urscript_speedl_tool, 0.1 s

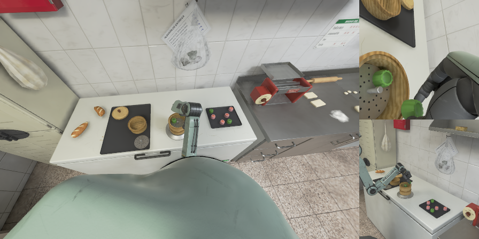R 16 670 511, 26 88 39, -83 1 55, 13, tips 19 33 148, 21 77 150, 8 52 82, -14 50 72. Base. Head 26 56. Camera 847, 0 83 56, 100 0 0

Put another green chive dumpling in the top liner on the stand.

speedl(in_tool([0.043, 0.018, 0.010, 0.00, 0.00, 0.00]), a=5)
rq_move(254)
set_thumb([0.000, 0.000, 0.000])
set_index([0.000, 0.000, 0.000])
set_middle([0.000, 0.000, 0.000])
set_ring([0.000, 0.000, 0.000])
set_base([0.000, 0.000, 0.00])
set_head([0.00, 0.00])
